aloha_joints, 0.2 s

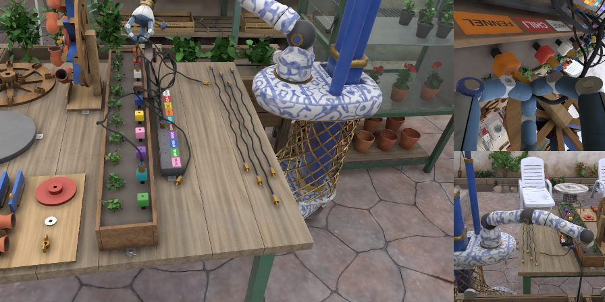R joints 39 64 20 44 34 84 -113, 670 -149 142, 28 74 -61, 8 61 79, 3, tips 0 -6 128, 10 5 133, -10 5 132. Torso joints 492. Base. Camera 699 1331 805, -22 -74 -63, -97 21 9
[0.685, 1.116, 0.354, 0.769, 0.592, 1.462, -1.974, 0.02, 0.000, -0.006, 0.128, 0.010, 0.005, 0.133, -0.010, 0.005, 0.132, 0.492, 0.000, 0.000, 0.000]

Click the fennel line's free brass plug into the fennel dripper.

[0.675, 1.134, 0.353, 0.733, 0.590, 1.474, -1.961, 0.00, 0.000, -0.004, 0.128, -0.001, -0.001, 0.124, 0.000, 0.000, 0.124, 0.492, 0.000, 0.000, 0.000]
